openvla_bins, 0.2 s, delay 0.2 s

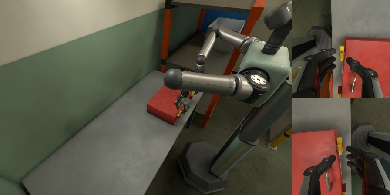R 441 -59 1276, 1 73 69, 82 39 -42, 27, tips 0 -23 144, 23 22 146, 0 22 146, -23 22 146. L 276 93 1091, 1 72 69, -80 -41 43, 27, tips 0 22 145, 23 -22 146, 0 -22 147, -23 -21 147. Base. Camera 1016, -1 -73 -69

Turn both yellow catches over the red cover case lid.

127 130 130 128 128 128 50 128 125 129 128 129 128 128 129 128 128 129 128 133 127 137 128 127 127 53 128 128 128 128 128 128 128 128 128 128 128 128 128 128 128
